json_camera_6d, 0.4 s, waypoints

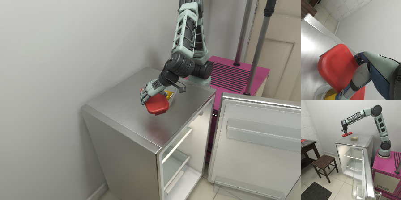R 17 -4 915, -1 47 88, -94 30 -17, 81, tips 13 -16 100, 18 93 101, 3 90 105, -11 89 102, -24 86 86. Camera 1504, -7 -80 -60
{"arm": {"position": [0.017, -0.004, 0.915], "rotation": [0.347, 0.832, -0.434, -0.938, 0.300, -0.174], "gripper": 0.081, "thumb": [0.013, -0.016, 0.100], "index": [0.018, 0.093, 0.101], "middle": [0.003, 0.090, 0.105], "ring": [-0.011, 0.089, 0.102], "little": [-0.024, 0.086, 0.086]}}

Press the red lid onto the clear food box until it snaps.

{"arm": {"position": [0.033, -0.028, 0.938], "rotation": [0.091, 0.925, -0.370, -0.990, 0.124, 0.065], "gripper": 0.079, "thumb": [0.009, -0.010, 0.102], "index": [0.018, 0.090, 0.102], "middle": [0.004, 0.078, 0.106], "ring": [-0.011, 0.084, 0.103], "little": [-0.024, 0.086, 0.086]}}
